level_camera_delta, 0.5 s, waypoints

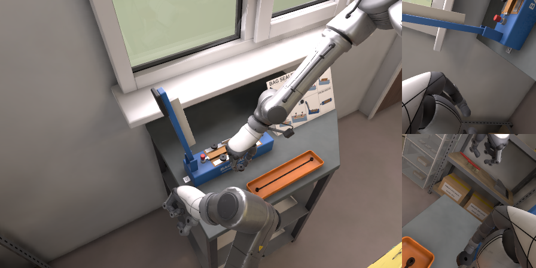R 93 708 504, 0 100 0, -87 0 -50, 9, tips 16 32 134, 17 66 135, 7 49 67, -11 47 60. L -98 634 289, -54 82 -21, 45 7 -89, 9, tips 17 -33 122, 19 -69 123, 6 -47 80, -11 -44 71. Base. Camera 1506, -4 73 68, 100 5 0

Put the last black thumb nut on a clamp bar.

R544475582499486500491t501513497i502487496m500499501r500500500 L501500501500500500499t500500500i500501500m500500500r500500499 B500500500
